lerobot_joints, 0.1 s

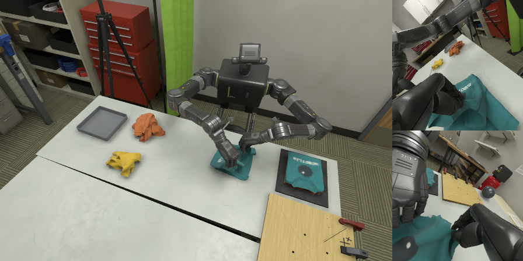R joints 114 21 -83 75 98 -57 0, 646 32 132, 0 14 -99, 57 81 11, 0, tips 15 37 124, 21 51 126, 3 49 126, -13 47 121, -28 50 110. L joints 96 45 -64 103 112 -70 -35, 505 83 102, 0 -17 -99, 0 99 -17, 0, tips 14 -39 125, 22 -50 125, 4 -50 125, -13 -47 121, -28 -49 109. Torso joints 102. Base. Camera 1304 6 1026, -66 -16 -73, -25 97 2
{"right_j1.pos": 114.1, "right_j2.pos": 20.7, "right_j3.pos": -82.8, "right_j4.pos": 74.6, "right_j5.pos": 98.0, "right_j6.pos": -57.1, "right_j7.pos": 0.2, "right_grip.pos": 0, "right_thumb_x.pos": 14.9, "right_thumb_y.pos": 37.0, "right_thumb_z.pos": 124.5, "right_index_x.pos": 21.5, "right_index_y.pos": 50.7, "right_index_z.pos": 125.8, "right_middle_x.pos": 2.6, "right_middle_y.pos": 49.2, "right_middle_z.pos": 125.9, "right_ring_x.pos": -12.6, "right_ring_y.pos": 47.1, "right_ring_z.pos": 121.2, "right_little_x.pos": -27.5, "right_little_y.pos": 49.5, "right_little_z.pos": 109.6, "left_j1.pos": 96.3, "left_j2.pos": 45.1, "left_j3.pos": -63.9, "left_j4.pos": 102.8, "left_j5.pos": 112.0, "left_j6.pos": -70.1, "left_j7.pos": -34.8, "left_grip.pos": 0, "left_thumb_x.pos": 13.8, "left_thumb_y.pos": -38.6, "left_thumb_z.pos": 124.9, "left_index_x.pos": 21.6, "left_index_y.pos": -49.7, "left_index_z.pos": 125.5, "left_middle_x.pos": 3.5, "left_middle_y.pos": -49.6, "left_middle_z.pos": 125.2, "left_ring_x.pos": -12.6, "left_ring_y.pos": -46.9, "left_ring_z.pos": 121.4, "left_little_x.pos": -27.8, "left_little_y.pos": -48.9, "left_little_z.pos": 109.5, "t1.pos": 102.2, "forward.pos": 0.0, "left.pos": 0.0, "turn_left.pos": 0.0}

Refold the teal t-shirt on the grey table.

{"right_j1.pos": 114.0, "right_j2.pos": 21.7, "right_j3.pos": -82.3, "right_j4.pos": 74.8, "right_j5.pos": 98.5, "right_j6.pos": -57.7, "right_j7.pos": -0.8, "right_grip.pos": 0, "right_thumb_x.pos": 19.2, "right_thumb_y.pos": 69.5, "right_thumb_z.pos": 108.8, "right_index_x.pos": 19.1, "right_index_y.pos": 31.4, "right_index_z.pos": 116.4, "right_middle_x.pos": 4.7, "right_middle_y.pos": 39.8, "right_middle_z.pos": 120.7, "right_ring_x.pos": -12.6, "right_ring_y.pos": 47.9, "right_ring_z.pos": 121.2, "right_little_x.pos": -27.5, "right_little_y.pos": 49.5, "right_little_z.pos": 109.6, "left_j1.pos": 97.9, "left_j2.pos": 43.3, "left_j3.pos": -64.0, "left_j4.pos": 103.1, "left_j5.pos": 111.5, "left_j6.pos": -70.2, "left_j7.pos": -31.9, "left_grip.pos": 1, "left_thumb_x.pos": 18.7, "left_thumb_y.pos": -72.3, "left_thumb_z.pos": 108.5, "left_index_x.pos": 18.4, "left_index_y.pos": -30.9, "left_index_z.pos": 116.6, "left_middle_x.pos": 5.0, "left_middle_y.pos": -41.0, "left_middle_z.pos": 120.1, "left_ring_x.pos": -12.6, "left_ring_y.pos": -46.6, "left_ring_z.pos": 121.2, "left_little_x.pos": -27.8, "left_little_y.pos": -48.8, "left_little_z.pos": 109.5, "t1.pos": 102.3, "forward.pos": 0.1, "left.pos": -0.2, "turn_left.pos": 0.0}
